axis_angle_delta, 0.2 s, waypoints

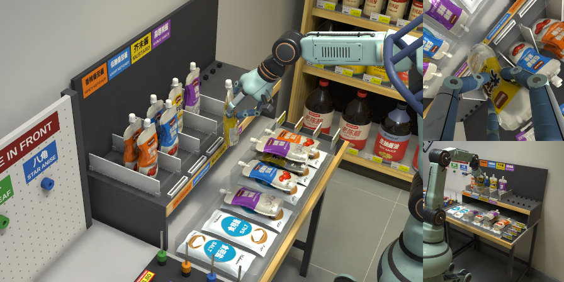R 525 64 333, 48 12 -87, 84 22 50, 38, tips 0 -15 145, 22 9 146, -37 19 147. Base. Camera 9 1290 1214, 34 -72 -60, -89 -46 4

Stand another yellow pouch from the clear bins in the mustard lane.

position: 2.9 -1.2 0.7; rotation: 0.02 -0.25 -0.97 11.9; gripper: 2.3; thumb: 0.0 0.1 0.0; index: -0.7 0.0 -0.2; middle: 0.7 -0.1 -0.1
base: 0.0 0.0 0.0
